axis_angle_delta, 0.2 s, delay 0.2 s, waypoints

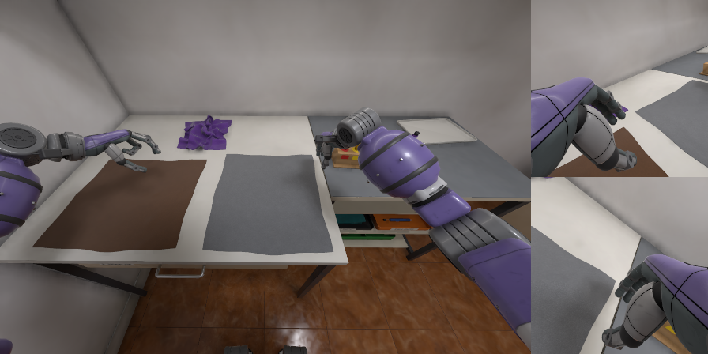R 617 -198 901, -1 0 -100, 100 -1 -1, 50, tips 15 15 124, 21 79 126, 4 79 125, -12 80 122. L 540 345 972, 9 -49 -87, -92 30 -27, 49, tips 15 -15 125, 24 -79 126, 7 -79 126, -10 -40 66. Base. Head 0 49. Camera 158 0 1328, 66 0 -75, 0 -100 0

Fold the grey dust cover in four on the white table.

right position: 3.1 1.5 -1.2; rotation: -0.03 -0.61 0.79 1.3; gripper: 4.9; thumb: 0.0 0.0 0.0; index: 0.0 0.0 0.0; middle: 0.0 0.0 0.0; ring: 0.0 0.0 0.0
left position: 5.4 -6.3 -3.3; rotation: 0.87 0.26 0.42 10.7; gripper: 5.0; thumb: 0.1 0.0 0.0; index: 0.0 0.0 0.0; middle: 0.0 0.0 0.0; ring: 0.0 0.0 0.0
base: 0.0 0.0 0.0
head: 0.7 0.0
